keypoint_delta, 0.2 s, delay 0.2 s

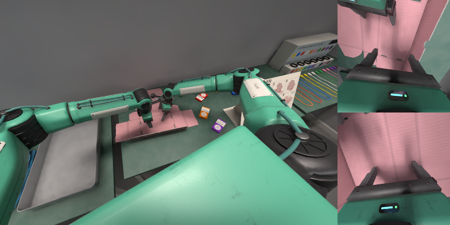R -52 663 514, -30 95 -8, -22 1 98, 100. L -116 577 409, 1 98 18, 24 17 -95, 90. Base. Head -29 52. Camera 683, 0 79 62, 100 0 0

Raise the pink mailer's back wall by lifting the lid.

R510459566515506506550511511 L489543532553483483550509485 B500500500
